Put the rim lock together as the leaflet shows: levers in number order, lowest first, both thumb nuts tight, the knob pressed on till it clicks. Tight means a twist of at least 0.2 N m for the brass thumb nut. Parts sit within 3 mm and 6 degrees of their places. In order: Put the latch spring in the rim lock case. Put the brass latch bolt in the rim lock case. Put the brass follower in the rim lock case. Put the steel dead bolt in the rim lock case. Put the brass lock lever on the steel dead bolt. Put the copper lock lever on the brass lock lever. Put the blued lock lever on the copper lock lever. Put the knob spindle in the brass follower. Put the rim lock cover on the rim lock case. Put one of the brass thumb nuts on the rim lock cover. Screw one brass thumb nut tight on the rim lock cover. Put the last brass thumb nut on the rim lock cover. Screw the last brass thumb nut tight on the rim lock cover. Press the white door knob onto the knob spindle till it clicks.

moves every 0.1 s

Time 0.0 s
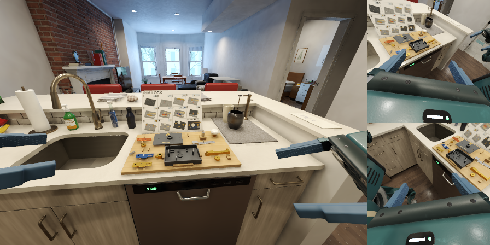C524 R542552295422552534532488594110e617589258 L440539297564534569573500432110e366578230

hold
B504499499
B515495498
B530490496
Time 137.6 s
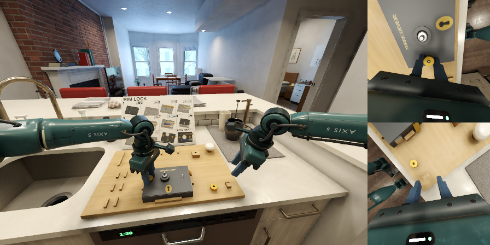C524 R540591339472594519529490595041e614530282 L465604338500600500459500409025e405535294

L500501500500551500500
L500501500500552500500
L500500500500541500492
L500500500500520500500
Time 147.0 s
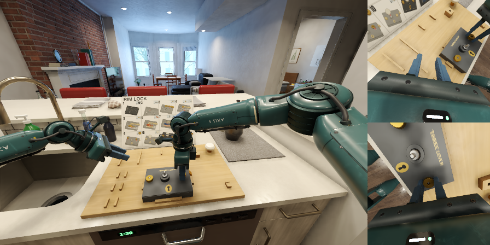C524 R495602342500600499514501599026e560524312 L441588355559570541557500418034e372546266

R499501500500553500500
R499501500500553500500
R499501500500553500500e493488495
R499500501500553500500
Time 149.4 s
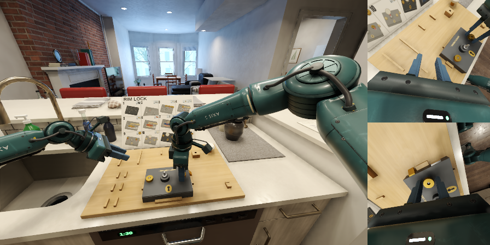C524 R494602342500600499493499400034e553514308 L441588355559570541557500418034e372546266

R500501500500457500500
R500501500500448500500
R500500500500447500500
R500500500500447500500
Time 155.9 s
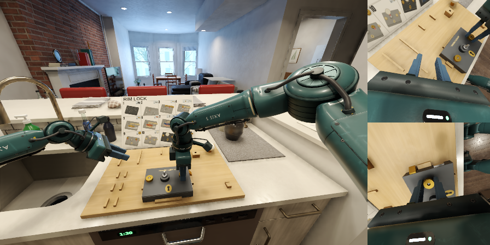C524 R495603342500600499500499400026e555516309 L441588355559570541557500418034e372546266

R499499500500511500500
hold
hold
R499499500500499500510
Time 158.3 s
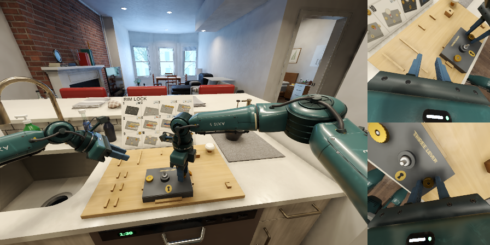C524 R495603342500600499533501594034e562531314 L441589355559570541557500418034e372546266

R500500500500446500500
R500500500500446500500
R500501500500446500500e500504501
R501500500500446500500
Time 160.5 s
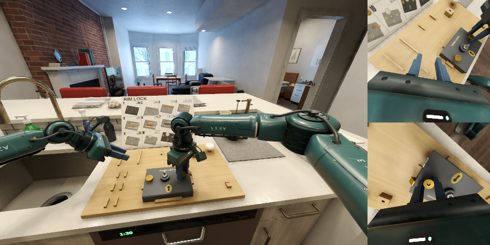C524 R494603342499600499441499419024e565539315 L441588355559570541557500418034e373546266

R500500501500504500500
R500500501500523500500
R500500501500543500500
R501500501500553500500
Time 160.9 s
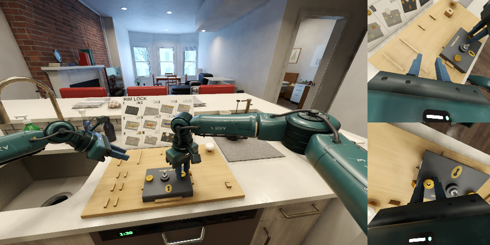C524 R494603342499600499418499443024e565539315 L441588355559570541557500418034e373546266

R501500501500555500500e499493499
R501500501500555499500
R501500501500555500500
R501500501500555500500
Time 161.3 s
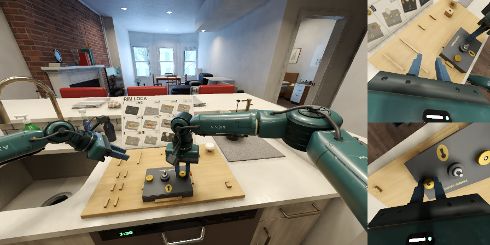C524 R494602342499600499402499521024e564536315 L441588355559570541557500418034e373546266

R501500501500555499500
R501500501500555500500e498492499
R501500501500555500500
R501500501500555500500
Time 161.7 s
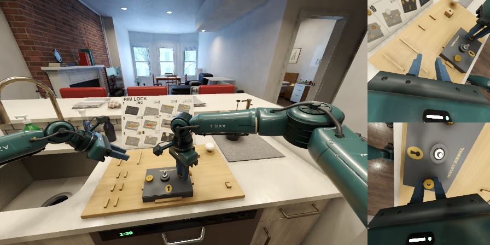C524 R494603342499600499440500580024e564534314 L441588355559570541557500418034e373546266

R501500501500555500500
R501500500500555500500e497490498
R501500500500555500500
R501500500499555500500
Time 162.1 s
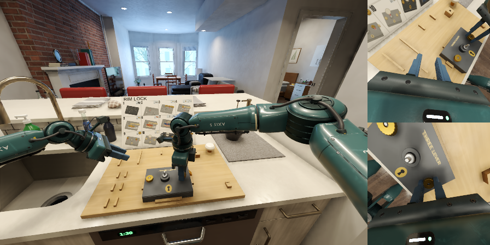C524 R494603342500600500528500596024e563531314 L441588355559570541557500418034e373546266

R501500500499555500500
R501500500500555500500
R501500500500554500500
R501499500500554500500e496489497
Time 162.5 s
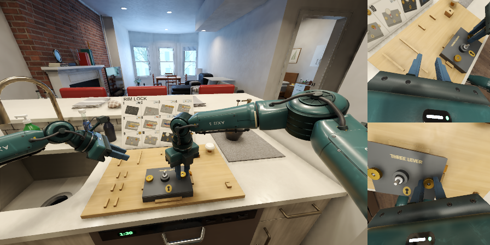C524 R494603342500600500589500545024e562528313 L441588355559570541557500418034e373546266

R500499500500554500500
R500499500500554500500
R500499500500554501500
R500499500500554501500e495488496
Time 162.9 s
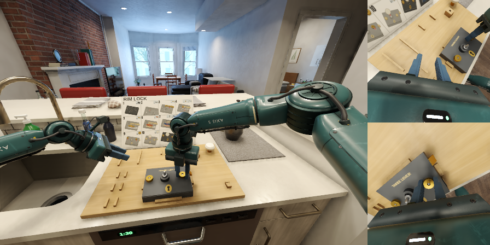C524 R495603342500600500594500465024e560524312 L441588355559570541557500418034e372546266

R500499500500554500500
R499499500500555500500
R499499500500555500500
R499499500500554501500
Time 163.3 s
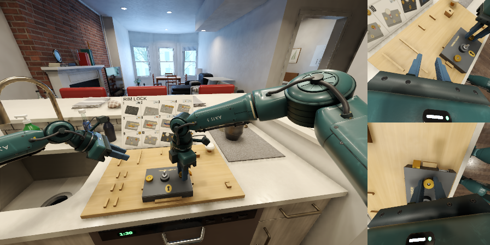C524 R495603342500600499538499407024e556519310 L441588355559570541557500418034e372546266

R499499500500550501500
R499499500500531500500
R499499500500511500500
hold
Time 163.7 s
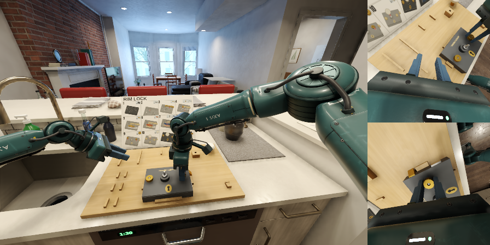C524 R495603342500600499490499400024e555516309 L441588355559570541557500418034e372546266

hold
R499499500500500500510
hold
R499499500500499500500
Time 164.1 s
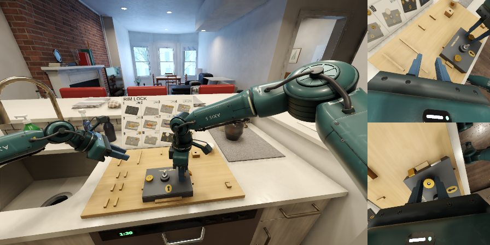C524 R494603342500600500489500401034e555516309 L441588355559570541557500418034e372546266

hold
R500501500500496500500
R500501500500477500500
R501500500500457500500
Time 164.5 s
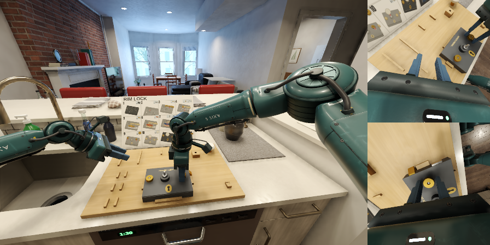C524 R494603342500600499505500400034e555517309 L441588355559570541557500418034e373546266

R501500500500448500500
R501501500500446500500e506509504
R501500500500445500500
R500500500500445500500
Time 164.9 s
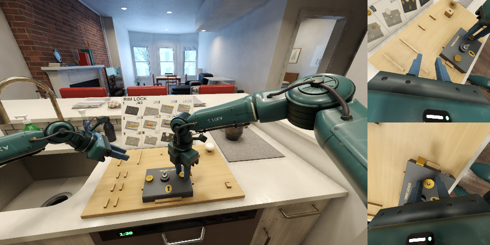C524 R495603342499600499575500434034e559522311 L441588355559570541557500418034e373546266

R500500500500446500500
R500500500501446500500
R500500500501446500500
R500501500500446500500
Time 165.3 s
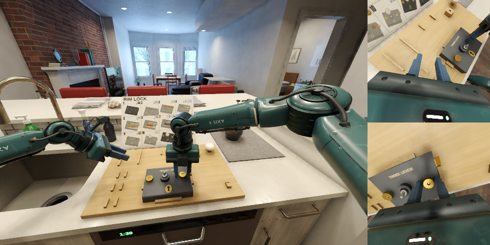C524 R494603342500600500599500511034e561526313 L441589355559570541557500418034e372546266

R500500500500446500500
R501500500500446500500e503505501
R500500500500446500500
R500500500500446500500
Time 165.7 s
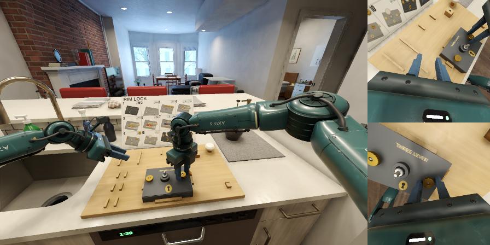C524 R494603342500600499560501580034e562530313 L441588355559570541557500418034e372546266

R500501500500446500500
R500500500500446500500
R500500500500446500500
R500500500500445500500
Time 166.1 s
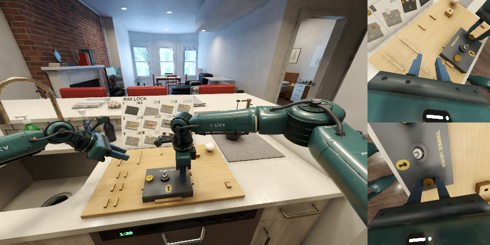C524 R494603342500600499483501598034e563533314 L441588355559570541557500418034e372546266

R500501500500445500500e500504501
R500500500500446500500
R500500500500446500500
R501500500500446500500
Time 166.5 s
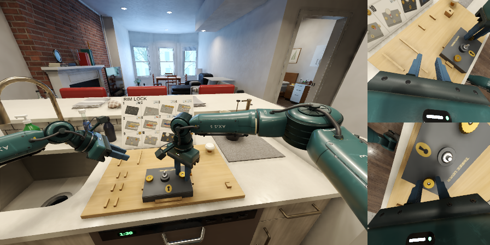C524 R494603342500600499422500562034e564536315 L441588355559570541557500418034e372546266

R500500500500446500500
R500500500500446500500
R500501500500446500500e501502500
R500500500500445500500
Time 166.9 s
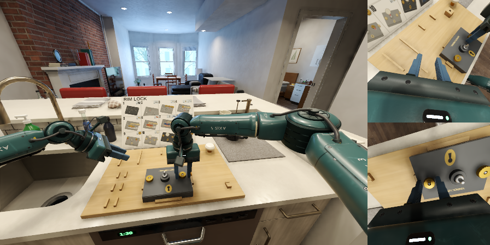C524 R495603342500600499403499475034e565538315 L441588355559570541557500418034e372546266

R500499500500445500500
R500500500500450500500
R500501500500469500500
R500500500500489500500
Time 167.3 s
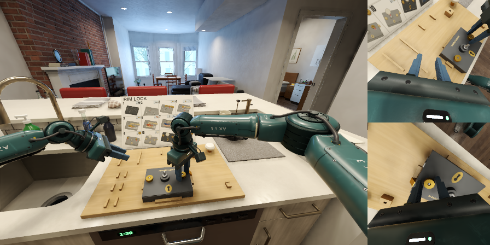C524 R494603342500600499440499420034e565540315 L441588355559570541557500418034e372546266

R500500500
hold
hold
hold
R500500500500500500466
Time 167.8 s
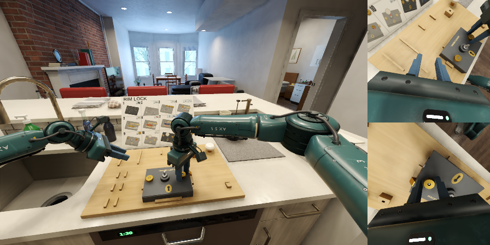C524 R495603342500600499441499419034e565540315 L441588355559570541557500418034e372546266

hold
hold
hold
R500500501500512500500
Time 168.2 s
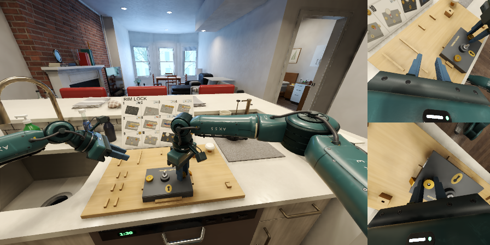C524 R494603342500600499440499420026e565540315 L441588355559570541557500418034e373546266

R500500501500534500500
R500500501500549500500e499493499
R500500501500554500500
R500500501500555500500
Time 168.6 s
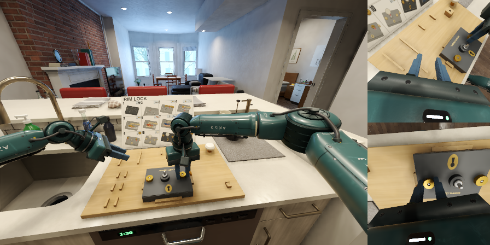C524 R494603342499600499402499479026e564538315 L441588355559570541557500418034e373546266

R501500501500555500500
R501500501500555500500
R501500501500556500500
R501500501500555500500e498492499
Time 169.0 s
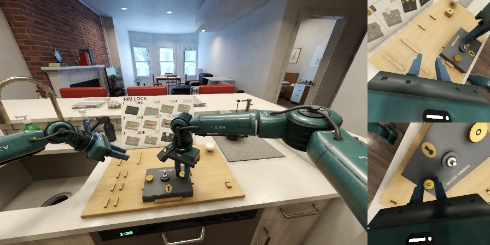C524 R494603342499600499419500558026e564537315 L441588355559570541557500418034e373546266

R501500501500555500500
R501499501500555500500
R501499501500555500500
R501499501500555499500e498491498
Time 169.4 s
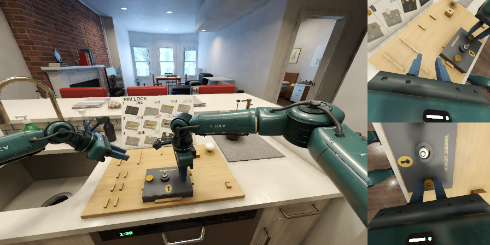C524 R494603342499600499487500599026e564534314 L441588355559570541557500418034e373546266

R501499500500555499500
R501499500500555500500
R501499500500555500500
R501499500500555500500e497491498
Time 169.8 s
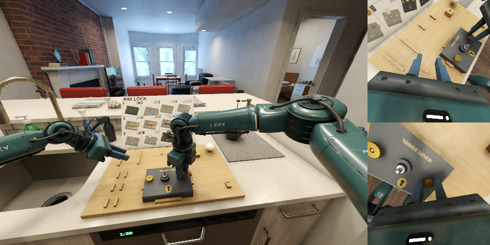C524 R494603342499600500564501577026e563531314 L441589355559570541557500418034e373546266

R501499500499555500500
R501499499499554500500
R501499499500554500500e496489497
R500499499500554500500
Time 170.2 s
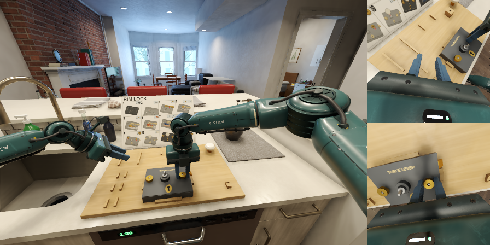C524 R494603342500600500600500506026e561527313 L441588355559570540557500418034e373546266

R500499499499555500500
R500499499499555500500
R500499499500554500500e494488496
R499499499500554500500
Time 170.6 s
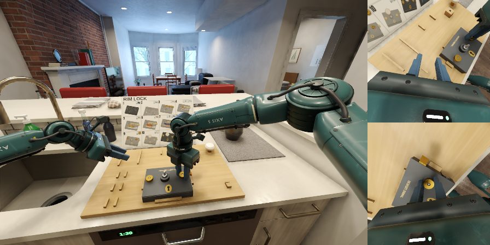C524 R495603342500600499572500430026e559523311 L441588355559570541557500418034e372546266

R499499499500554500500
R499499499500554500500
R499499500500554500500
R499499500500542500500
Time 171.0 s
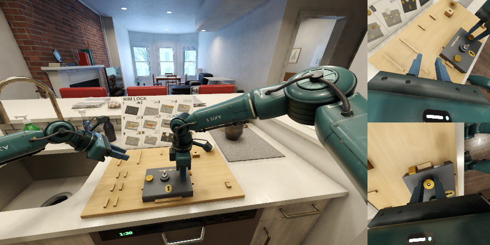C524 R495603342500600500500500400026e556518310 L441588355559570541557500418034e372546266

R499499500500520501500
R499499500500505501500
hold
hold
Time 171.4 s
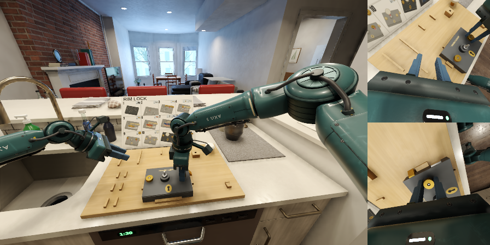C524 R495603342500600499490499401026e555517309 L441588355559570541557500418034e372546266

R499499500500500500510
R499499500500500500509
hold
hold
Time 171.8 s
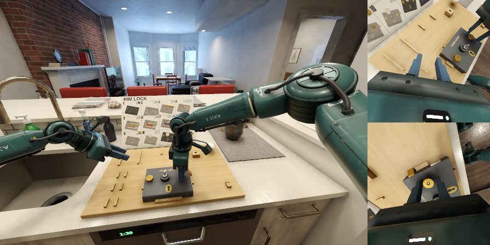C524 R494603342500600499490499401035e555517309 L441588355559570541557500418034e372546266

R500500500500487500500
R500500500500465500500e504505502
R500500500500451500500
R501500500500447500500
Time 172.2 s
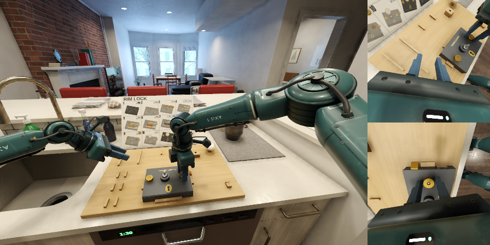C524 R494603342500600499543500410035e557519310 L441588355559570541557500418034e372546266

R500500500500446500500
R500501500500445500500
R500501500500445500500
R500500501500446500500
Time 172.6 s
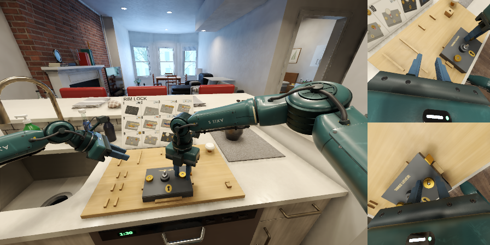C524 R494603342500600499592500461035e560524312 L441588355559570541557500418034e372546266

R501500501501446500500
R501500500501446500500e503506502
R500500499500446500500
R500500500500446500500
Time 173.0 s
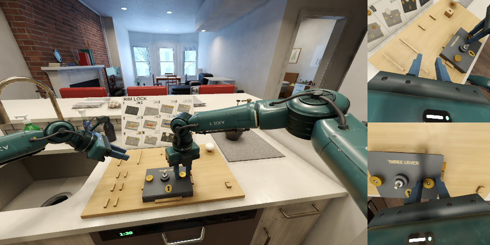C524 R495603342500600499587501550035e562528313 L441588355559570541557500418034e373546266

R500500500500446500500
R500501500500446500500
R500501500500445500500
R500500500500445500500e501505501
